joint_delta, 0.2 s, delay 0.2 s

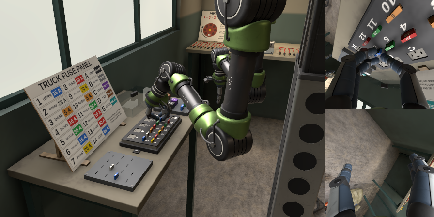R joints 57 -6 114 -6 -109 -9, 299 -581 2, 34 -52 -78, 55 -57 61, 126, tips 0 -75 146, 12 74 147, -12 74 147. L joints -41 -3 118 -24 -89 -96, 417 -63 49, 9 -44 -89, 78 59 -21, 4, tips 0 10 144, 12 -14 146, -12 -7 144. Torso joints 608. Base. Camera 12 938 572, 33 -85 -41, -93 -36 0

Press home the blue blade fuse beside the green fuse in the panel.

Ri500500500m500500500 L488520517484476414501t500499501i500501500m500498502 B500500500
